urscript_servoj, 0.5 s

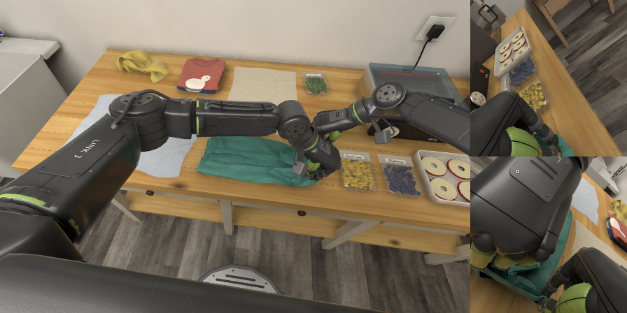R joints 74 44 -89 76 115 -57 -67, 529 -181 891, 0 0 -100, 8 100 0, 0, tips 14 42 124, 16 56 125, 6 45 63, -10 43 56, -22 42 51. L joints 72 4 -93 80 82 -47 -15, 421 -168 892, -1 -1 -100, -3 100 -1, 0, tips 15 -37 125, 17 -50 125, 6 -45 63, -10 -43 56, -22 -42 51. Torso joints 470. Base. Head 8 56. Camera 107 9 1427, 54 8 -83, 14 -99 0
servoj([1.2863, 0.7643, -1.5564, 1.3240, 2.0132, -0.9919, -1.1617]) # right
rq_move(255) # right
set_thumb([0.014, 0.042, 0.124]) # right
set_index([0.016, 0.056, 0.125]) # right
set_middle([0.006, 0.045, 0.063]) # right
set_ring([-0.010, 0.043, 0.056]) # right
set_little([-0.022, 0.042, 0.051]) # right
servoj([1.2578, 0.0620, -1.6155, 1.3921, 1.4326, -0.8152, -0.2620]) # left
rq_move(255) # left
set_thumb([0.015, -0.037, 0.125]) # left
set_index([0.017, -0.050, 0.125]) # left
set_middle([0.006, -0.045, 0.063]) # left
set_ring([-0.010, -0.043, 0.056]) # left
set_little([-0.022, -0.042, 0.051]) # left
set_torso([0.470])
set_base([0.000, 0.000, 0.0000])
set_head([0.1405, 0.9765])

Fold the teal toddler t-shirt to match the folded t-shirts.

servoj([1.3601, 0.7400, -1.5476, 1.3826, 1.9873, -1.0210, -1.0378]) # right
rq_move(254) # right
set_thumb([0.022, 0.084, 0.098]) # right
set_index([0.025, 0.017, 0.099]) # right
set_ring([-0.011, 0.043, 0.056]) # right
set_little([-0.021, 0.041, 0.051]) # right
servoj([1.3372, 0.1563, -1.5899, 1.5205, 1.4873, -0.8631, -0.2373]) # left
set_thumb([0.022, -0.081, 0.098]) # left
set_index([0.026, -0.008, 0.095]) # left
set_middle([0.006, -0.044, 0.063]) # left
set_ring([-0.011, -0.043, 0.055]) # left
set_little([-0.022, -0.041, 0.051]) # left
set_head([0.1386, 0.9765])
